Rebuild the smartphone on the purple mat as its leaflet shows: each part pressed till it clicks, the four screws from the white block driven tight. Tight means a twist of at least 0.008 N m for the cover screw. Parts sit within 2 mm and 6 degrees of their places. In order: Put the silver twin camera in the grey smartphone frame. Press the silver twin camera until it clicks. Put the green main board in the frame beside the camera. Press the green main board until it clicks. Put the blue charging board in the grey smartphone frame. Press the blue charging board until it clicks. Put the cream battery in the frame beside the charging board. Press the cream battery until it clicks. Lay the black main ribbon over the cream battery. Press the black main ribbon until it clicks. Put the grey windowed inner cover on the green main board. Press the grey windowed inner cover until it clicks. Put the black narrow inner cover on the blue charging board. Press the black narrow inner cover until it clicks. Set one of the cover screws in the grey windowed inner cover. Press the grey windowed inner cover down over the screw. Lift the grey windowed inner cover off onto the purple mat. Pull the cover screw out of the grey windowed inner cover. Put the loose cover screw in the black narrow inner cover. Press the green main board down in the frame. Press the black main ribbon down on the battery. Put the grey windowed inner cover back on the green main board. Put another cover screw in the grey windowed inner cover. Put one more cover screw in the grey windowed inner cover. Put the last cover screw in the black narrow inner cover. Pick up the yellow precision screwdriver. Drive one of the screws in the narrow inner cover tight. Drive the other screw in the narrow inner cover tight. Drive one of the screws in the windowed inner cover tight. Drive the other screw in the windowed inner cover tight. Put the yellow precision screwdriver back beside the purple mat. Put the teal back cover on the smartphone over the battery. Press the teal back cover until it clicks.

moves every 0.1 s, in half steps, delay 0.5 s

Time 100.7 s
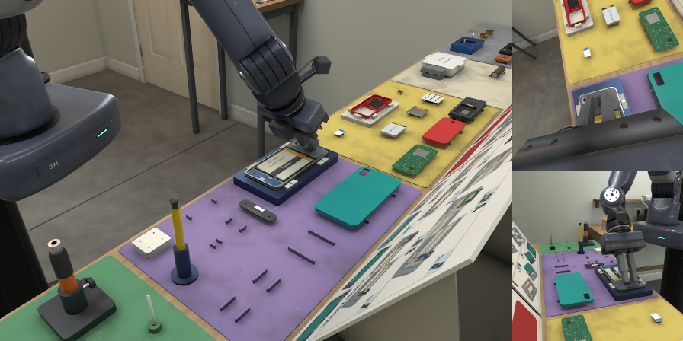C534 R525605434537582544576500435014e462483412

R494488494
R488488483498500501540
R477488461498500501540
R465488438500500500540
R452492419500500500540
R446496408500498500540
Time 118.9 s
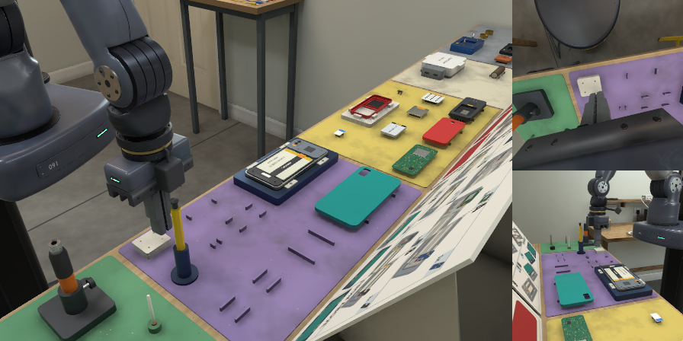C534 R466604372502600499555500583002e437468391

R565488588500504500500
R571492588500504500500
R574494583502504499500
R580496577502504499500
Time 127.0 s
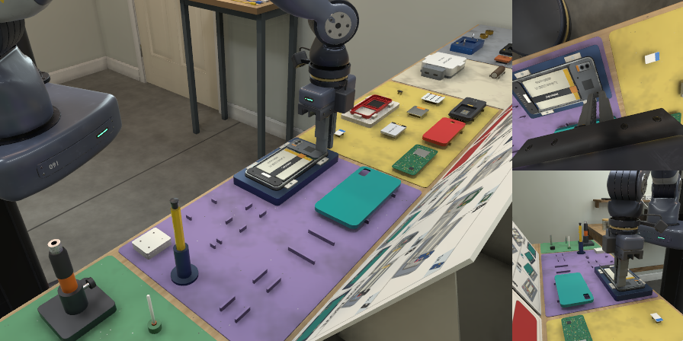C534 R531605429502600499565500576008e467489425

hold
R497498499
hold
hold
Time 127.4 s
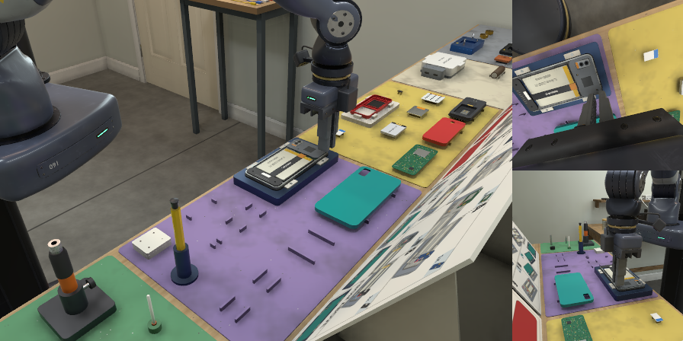C534 R532604429502600499565500576008e467489424

R496500499500506500500
R496502501500512500500
R494504502500518500500
R493504504500522500500
R493506504500520500500
R494506502500514500500
R497504499500508500500
hold
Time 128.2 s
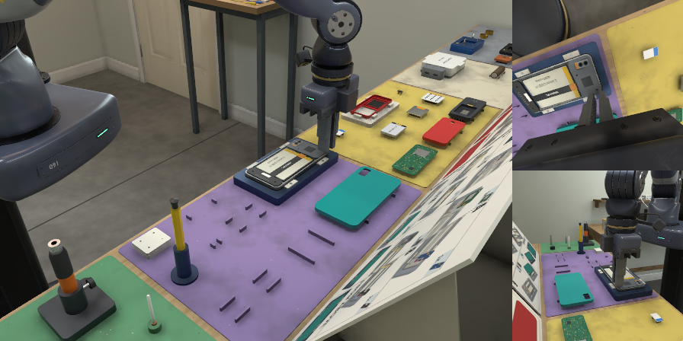C534 R532604429501600499568500573008e468489424

R498498501
hold
hold
R497498499
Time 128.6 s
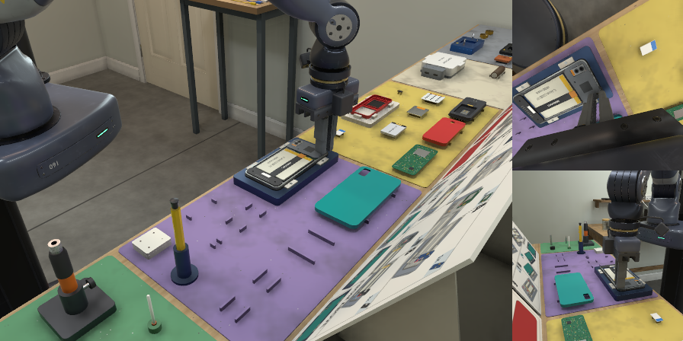C534 R531606429501600498578501563008e468490425

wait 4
R497498499499500498503
R497498499499500498503
R497498499500500500495
hold
hold
hold
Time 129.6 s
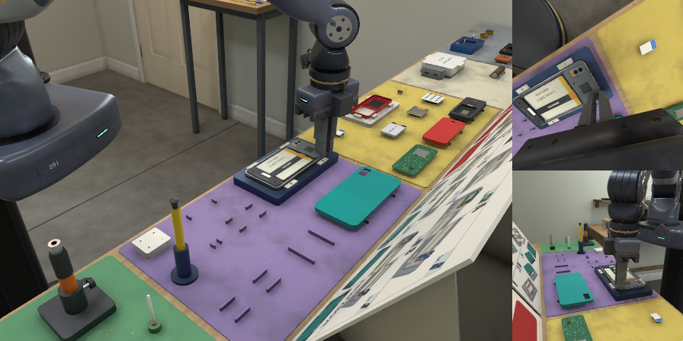C534 R531606430501600498578501562008e468490425

hold
hold
R497498499502500499505
hold
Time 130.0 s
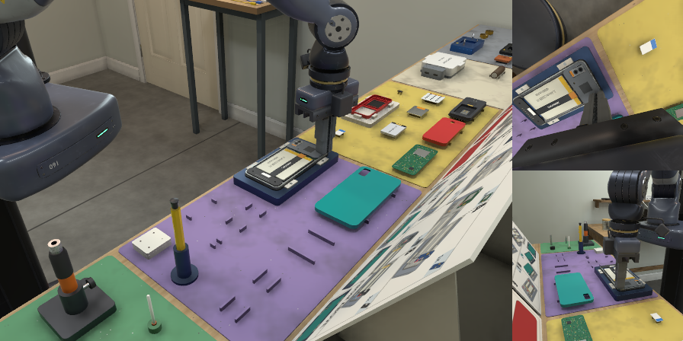C534 R531606429501600498578500562004e468490425

R497498499500500500497
hold
hold
R497498499500500500504
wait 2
R500498500
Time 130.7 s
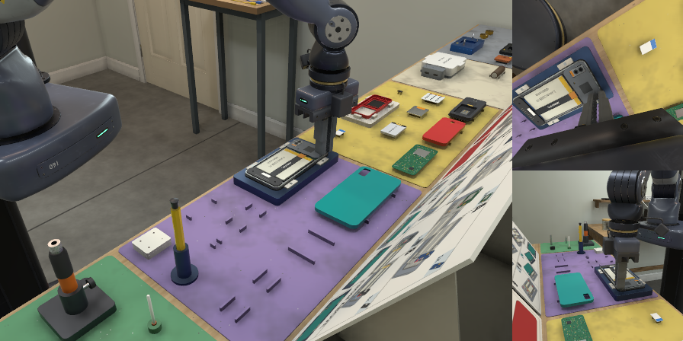C534 R531606429501600498578500562005e468490425

hold
hold
R497498499
hold
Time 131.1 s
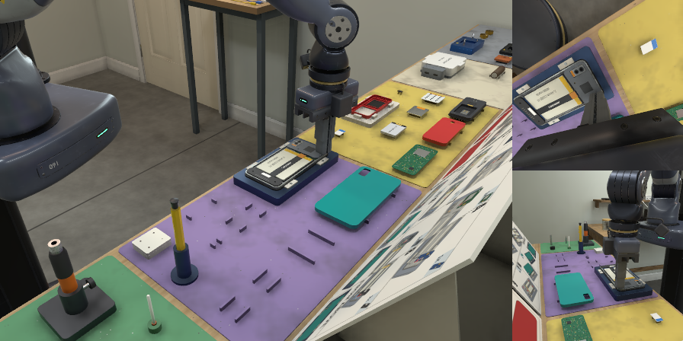C534 R531606429501600498578501562002e468490425

R497498499500500500500
hold
R498498501500500500507
hold
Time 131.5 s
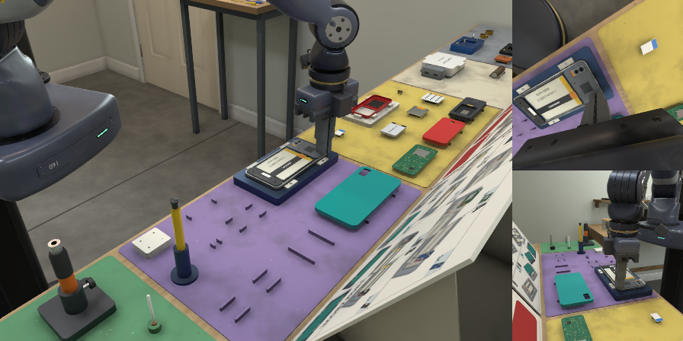C534 R531606429500600498578501562002e468490425

hold
R499496498
R499492498
R499490498501500497500
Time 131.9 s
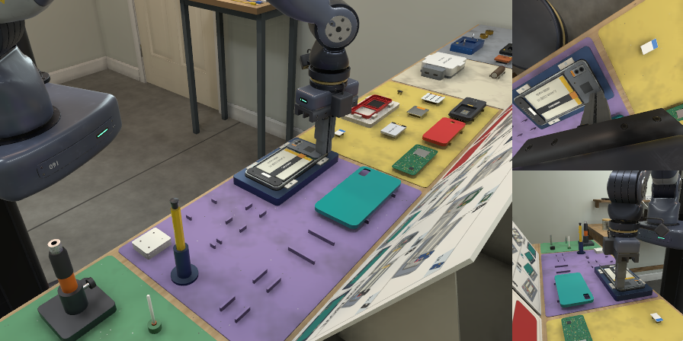C534 R531606429500600498578501562002e468490425

R499492498
R501494496
R502494493
R502494493
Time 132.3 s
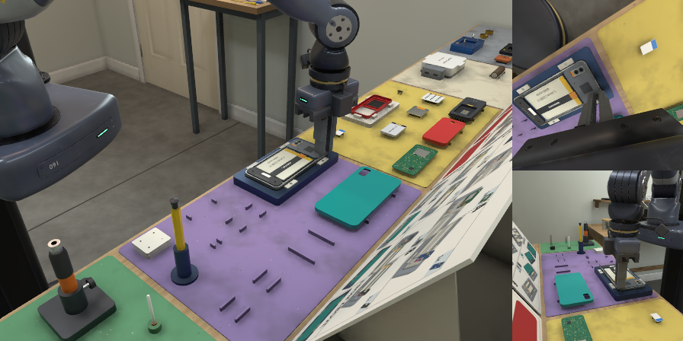C534 R531606429500600498578501562008e468490425

R500494494
R499496496
hold
hold
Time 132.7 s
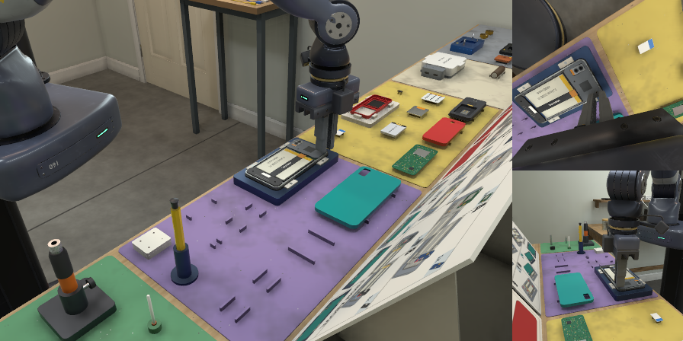C534 R531604429501600499578500562008e467489424

hold
hold
R498498501500490500503
R498496501500476500500
